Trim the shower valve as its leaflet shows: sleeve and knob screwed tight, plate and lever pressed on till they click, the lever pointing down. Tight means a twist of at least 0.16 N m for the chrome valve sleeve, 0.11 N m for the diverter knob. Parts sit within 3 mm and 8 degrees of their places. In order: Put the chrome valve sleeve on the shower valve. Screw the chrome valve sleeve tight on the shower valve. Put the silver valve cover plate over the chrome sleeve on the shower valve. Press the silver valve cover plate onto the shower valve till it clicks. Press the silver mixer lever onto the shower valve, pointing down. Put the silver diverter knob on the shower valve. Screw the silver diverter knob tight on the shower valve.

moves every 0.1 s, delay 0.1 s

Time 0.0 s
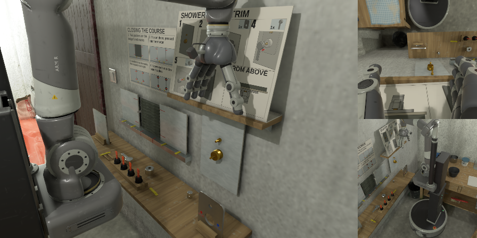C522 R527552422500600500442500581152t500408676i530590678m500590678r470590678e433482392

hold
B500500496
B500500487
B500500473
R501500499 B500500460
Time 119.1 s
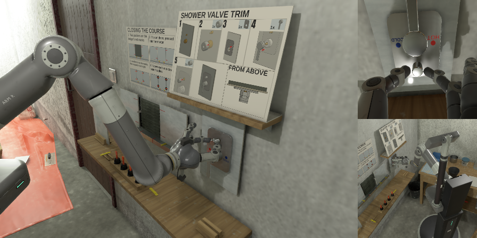C522 R532604452576501565435497576028t500473676i530609669m500524678r470605671e425522413

R500499500463500468500i500505496m500501500r500511492
R500499500463501468500i500505496r500508494
R500500500466501470500i500505496r500506495
R500500501479500482500i500505496
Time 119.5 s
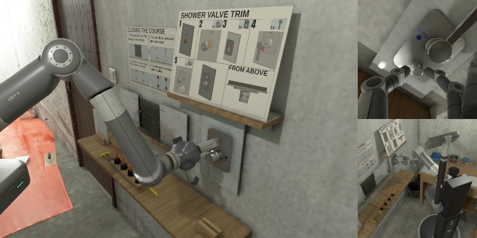C522 R532604452576501565451567556029t500473676i530615665m500525678r470622659e422525425

Ri500505496
R500499499500501499500i500505495
R500500499i500505495
Ri500505496
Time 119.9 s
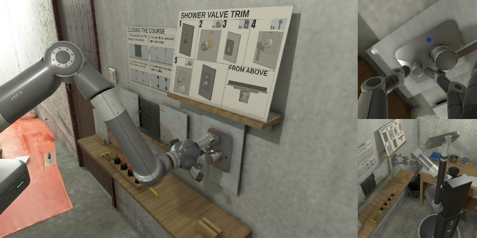C522 R532604452576500565464583542029t500473676i530620661m500525678r470624657e421527429

Rt500504500m500496500
Rt500505500m500495500
Rt500505500m500495500
R500500500501500501500t500505500m500495500
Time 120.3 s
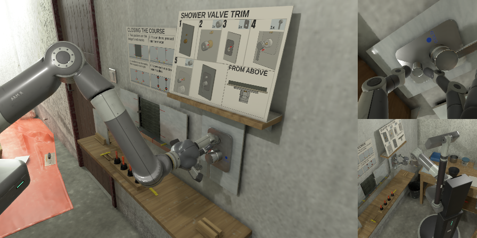C522 R532604452576500565464583542025t500475676i530624657m500523678r470624657e421527429

Rt500501500m500499500
Rt500508497i500496503m500487495r500497503
R500500500501500501500t500516493i500493506m500474488r500494505
Rt500522490i500493506m500466483r500493506
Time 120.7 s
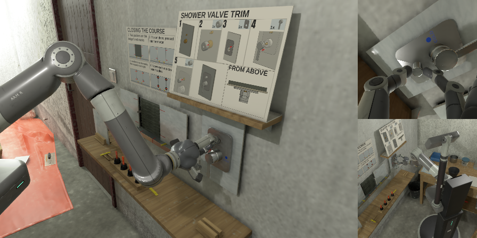C522 R532604452576500565463583543020t500477676i530624657m500521678r470624657e421527429

R500499499504500504500i500492506r500492506
R499500499518500515500t500522491i500492506m500467484r500492506e503495490
R499500499531500526500i500492506r500492506
R499500499537500531500i500492505r500492505
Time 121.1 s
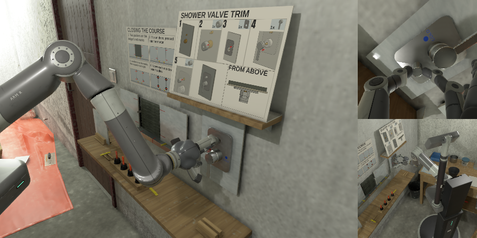C522 R532604452576501565455572553017t500479675i530615665m500519677r470615664e421526427

R500500499538500532500i500492505r500492505
R499500499538500532500i500492505r500492505
R499500499538500532500i500492505r500492505
R500500500537500532500i500492504r500492504
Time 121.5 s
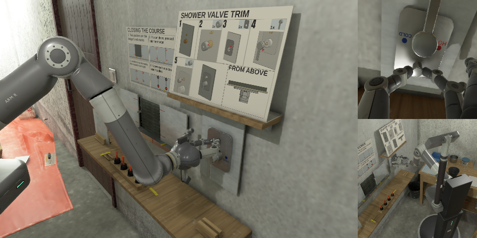C522 R532604452576500565435505576017t500479675i530605671m500519677r470606671e424522415

R499500500537499532500
R499500499538499532500r500495502e505497476
R500500500535500530500i500497501r500496502
R499500500521500518500
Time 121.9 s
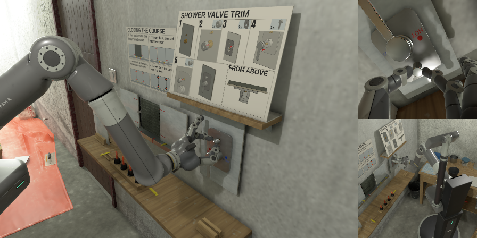C522 R532604452576500565451435558017t500479675i530597675m500519677r470597675e427520403

R499500500507500506500
hold
hold
R499500500499499499500t500511496m500483494
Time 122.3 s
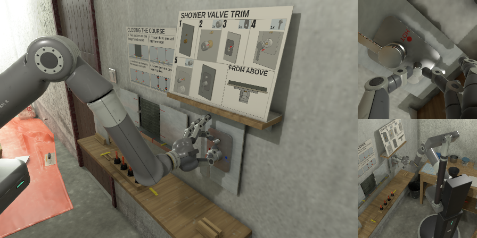C522 R532604452576500565464418544017t500479675i530595676m500519677r470594676e428520400

Rt500501500m500499500
R499500500498500498500t500499500m500501500
R500500500494500495500t500497500m500502500
R500500500482500485500t500497499m500503499
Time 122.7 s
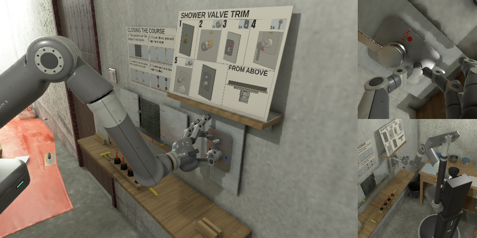C522 R532604452576500565462419545020t500477676i530595676m500521678r470594676e428520400

R500499500469500474500t500497499
R500499500463500469500t500498500
R500500500463500468500t500498500i500511494m500502500r500511494
R500500500463500468500i500517491r500517491e494506528
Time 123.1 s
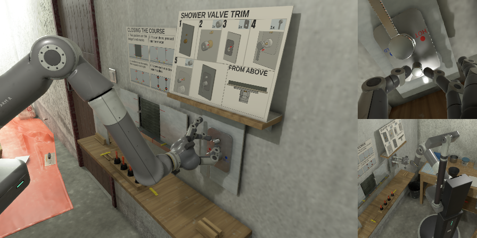C522 R532604452575501566440460569026t500474675i530595676m500523677r470594676e426520407

R500500500463501468500i500517490r500517490
R500500501463501468500i500516489m500501501r500516489
R500500500463500468500t500499501i500514490r500514489
R500500500463500468500r500511492
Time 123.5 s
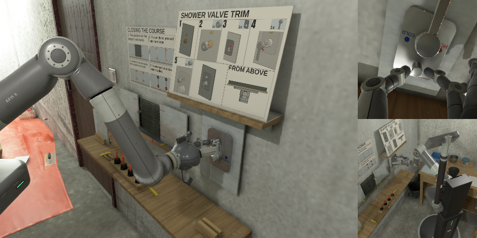C522 R532604452576501565438534571028t500473675i530613666m500525678r470613666e423523419

R500500500465501470500i500506495r500507495
R500499501479501482500r500503498
R500500500494500494500
Ri500501499
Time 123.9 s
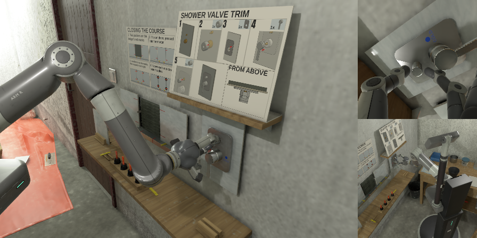C522 R532604452576501565463583542030t500472676i530624658m500525678r470624657e421527429

R500500499
Rt500505500m500495500
Rt500506500
Rt500506500m500494500
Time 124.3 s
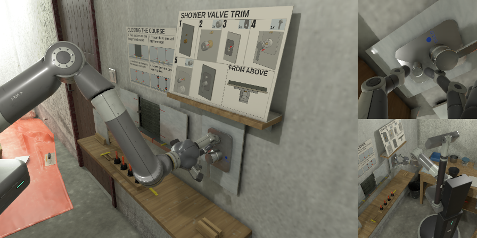C522 R532604452576500565464583542029t500473676i530624657m500525678r470624657e421527429

Rt500506500m500494500
R500500500501500501500t500504499m500494498
Rt500512495i500495505m500481492r500497503
R500500500501500501500t500520491i500493506m500469485r500493506
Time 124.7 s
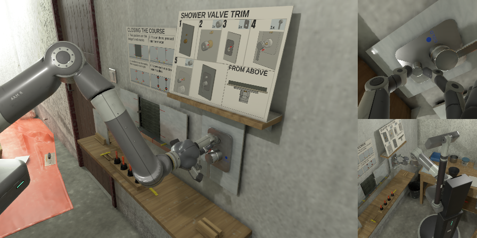C522 R532604452576500565463583543020t500477677i530624657m500521679r470624657e421527428

R500500500501500501500t500523490i500493506m500466483r500491508
R500500499504500504500t500523490i500492506m500466483r500492506
R500500499517500515500i500492506r500492506e502495491
R500500499531501526500i500492506r500493505
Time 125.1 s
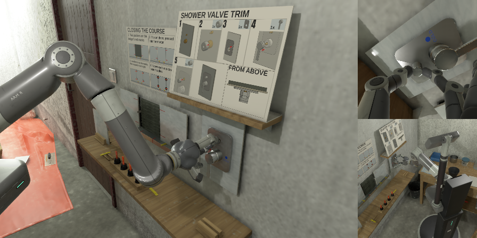C522 R532604452576501565460580545017t500479676i530617663m500519678r470616665e421527428

R500500499537501531500i500492505
R500500499538500532500i500492505
R500500500537500532500i500493504r500501499
R500500500537500532500i500493504
